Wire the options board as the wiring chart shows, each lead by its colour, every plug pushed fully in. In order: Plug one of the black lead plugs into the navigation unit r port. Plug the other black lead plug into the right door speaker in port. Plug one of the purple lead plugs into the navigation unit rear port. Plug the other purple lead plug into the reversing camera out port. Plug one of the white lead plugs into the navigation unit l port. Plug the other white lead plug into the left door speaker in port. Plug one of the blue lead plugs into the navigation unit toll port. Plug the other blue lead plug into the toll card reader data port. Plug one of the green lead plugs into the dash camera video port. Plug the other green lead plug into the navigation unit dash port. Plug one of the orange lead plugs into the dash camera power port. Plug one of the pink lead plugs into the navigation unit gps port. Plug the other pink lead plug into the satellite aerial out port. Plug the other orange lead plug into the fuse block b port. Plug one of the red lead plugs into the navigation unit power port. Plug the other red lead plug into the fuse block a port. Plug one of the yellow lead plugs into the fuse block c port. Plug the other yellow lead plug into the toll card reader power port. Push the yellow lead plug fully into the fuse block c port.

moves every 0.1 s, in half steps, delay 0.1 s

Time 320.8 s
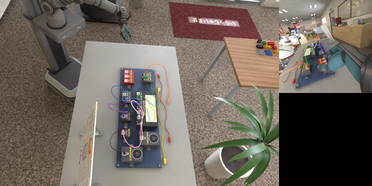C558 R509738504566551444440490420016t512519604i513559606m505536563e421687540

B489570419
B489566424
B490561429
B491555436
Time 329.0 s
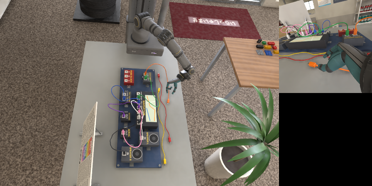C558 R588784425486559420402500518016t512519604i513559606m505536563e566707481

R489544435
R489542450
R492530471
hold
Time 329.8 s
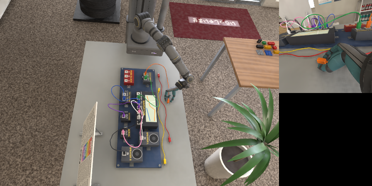C558 R586792414485560421402500518014t513520604i513558606m505536563e566718480

Rt500504500i500493499
R498500501t500504500i501493499
hold
Rt499504500i500496500
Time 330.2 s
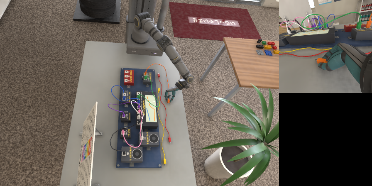C558 R586792414485560421402500518006t514524604i513550605m505536563e566718480

Rt499504499i500497499
R497500499t500514496i502487495m500500498
Rt502522491i504479490m500500497
Rt501514495i503487494
Rt500510497i501491497m500500497
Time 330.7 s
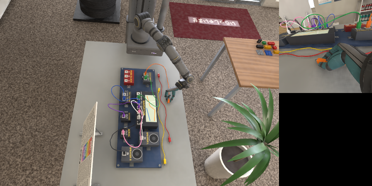C558 R586792414485560421402500519003t514527604i514548605m505537561e566718480

Ri501491496
Rm500500497
hold
hold
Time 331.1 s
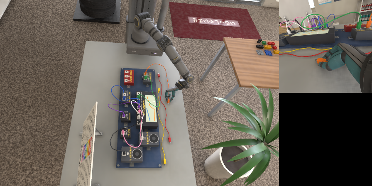C558 R586792414485560421402500519003t514527604i514548605m505537558e566718480

R500472500m500500497
R497446499
R494416496499494507500
R485402491498486516500t501510497m500501498
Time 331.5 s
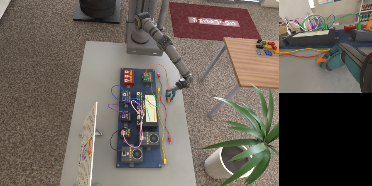C558 R586790414485560421402500518003t513527604i514548605m505537555e566716480

R478406486500472529500
R470418481500462539500
R462432478500454548500
R458442479501450552500
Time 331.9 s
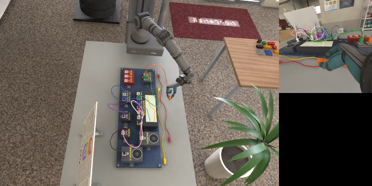C558 R584776413488558420401489507004t513527604i514548605m505538553e563705480

R455448483502448554500
R454452485504448553500
R453454488505448555500t502511496i502489496
R451456489506448554500
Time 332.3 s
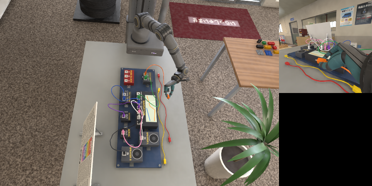C558 R579768410493557418407466485004t513527604i514548605m505538553e559695482

R448456492506448554500t502514496i502487495
R446456496507448551500t501516494i502484493
R443458499507446551500t502519493i503482492
R440460503507446551500t502521491i504480490
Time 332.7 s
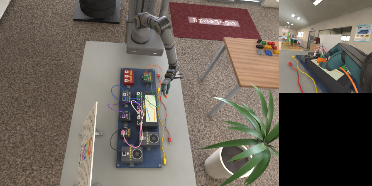C558 R571761408500558419431441458004t514527604i514548605m505538553e555685485

R435462507507446551500t503523490i505478489
R432464510507446551500
R428466516507446551500t502520492i504480490
R426470522506446552500t501513495i503486494m500500499
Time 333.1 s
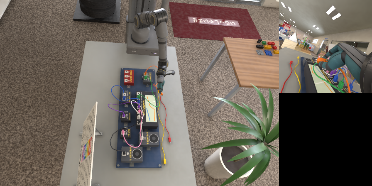C558 R563755409506562422463429440003t514528604i513548604m505538553e548675490

R425474529504446553500t501515495i503484494
R423480534502448554500t501518493i503482492
R422484541502448554500t502521492i502479490
R421490548502448554500t503523490i504477488
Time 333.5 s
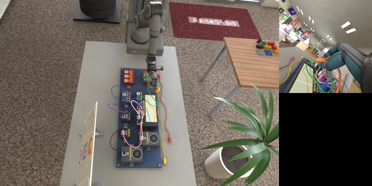C558 R553751412509566425496425434003t514527604i515548605m505538552e541668495

R421496553502448554500m500500501
R421502559500448555500i504478488
R421506563500450555500
R421512568501450556500
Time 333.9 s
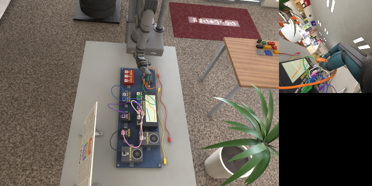C558 R540750420509569429538431438003t514527604i514548605m505538553e534664500

R422514570501450556500
R425518573501448556500
R426522574501448556500
R427526576503448556500
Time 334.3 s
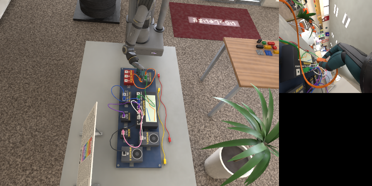C558 R529752430506572431570447452003t514527604i514547605m505538553e528662503

R427530578505448555500
R430532579506448554500
R430536584508446553500
R432544585509448551500
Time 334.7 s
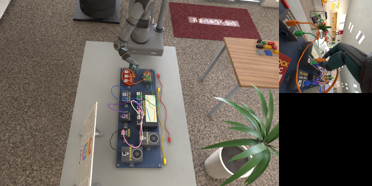C558 R519756441504574433590468470003t514527604i514547604m505538553e525662504

R441556574511454543500
R454566560508464534500
R471572537507476521500
R485568520
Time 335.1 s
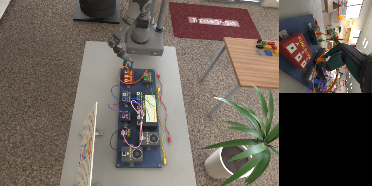C558 R509764454501578437600495496003t514527604i514547604m505538553e523663502

R494550507t501517494i502484493
R499530503t501509498i501491497m500500499
hold
hold
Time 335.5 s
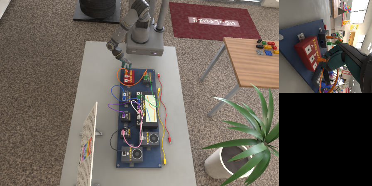C558 R507772457501579438600500502004t514527604i514548605m505538553e520668495

Rt500510497
hold
hold
hold
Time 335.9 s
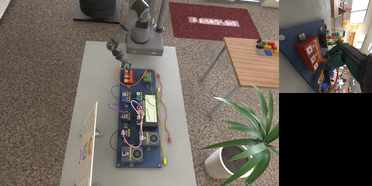C558 R507773457501579438600500501004t514526604i514548605m505538552e520668495

hold
R500502500497500499500
R500504500492500497500
R502506499489500494500
R502508499487500495500
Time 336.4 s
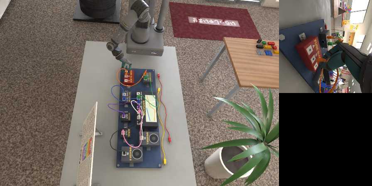C558 R507773457502578437600499501004t514526604i514548605m505538552e520669495

R501508497491500495500
R500508500
R499508498
R500508500
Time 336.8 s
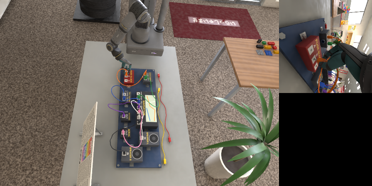C558 R508774457503575434600497502004t514526604i514548605m505538552e518670493

R500508500
R500508500
hold
R499504498
